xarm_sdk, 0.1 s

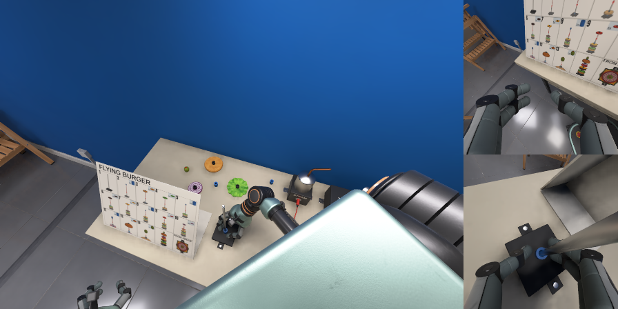R 335 -135 893, 4 60 -80, 95 22 22, 25, tips 0 -22 145, 12 19 146, -12 22 147. L 320 240 1046, 73 0 -69, -26 -93 -27, 32, tips 0 25 146, 12 -24 147, -12 -24 147. Base. Head -30 52. Camera 116 -38 1700, 53 -31 -79, -50 -87 0
right.set_servo_cartesian([334.9, -134.8, 893.4, 164.7, -34.3, 111.8])
right.set_gripper_position(172)
right.move_thumb(0.0, -21.9, 145.1)
right.move_index(11.5, 19.4, 145.5)
right.move_middle(-11.5, 22.0, 146.8)
left.set_servo_cartesian([320.3, 239.8, 1046.5, -158.5, -42.6, -30.6])
left.set_gripper_position(214)
left.move_thumb(0.0, 24.7, 145.7)
left.move_index(11.5, -24.1, 146.5)
left.move_middle(-11.5, -24.1, 146.5)
base.move(0.0, 0.0, 0.0)
head.move(-30.0, 52.0)

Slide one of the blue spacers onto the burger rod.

right.set_servo_cartesian([334.9, -134.9, 893.3, 164.7, -34.3, 111.8])
right.set_gripper_position(219)
right.move_thumb(0.0, -25.9, 146.1)
right.move_index(11.5, 23.5, 146.0)
right.move_middle(-11.5, 24.0, 146.7)
left.set_servo_cartesian([320.4, 239.7, 1046.4, -158.4, -42.6, -30.7])
left.set_gripper_position(216)
left.move_thumb(0.0, 24.9, 145.7)
left.move_index(11.5, -24.6, 146.5)
left.move_middle(-11.5, -24.6, 146.5)
base.move(0.2, 0.1, 0.0)
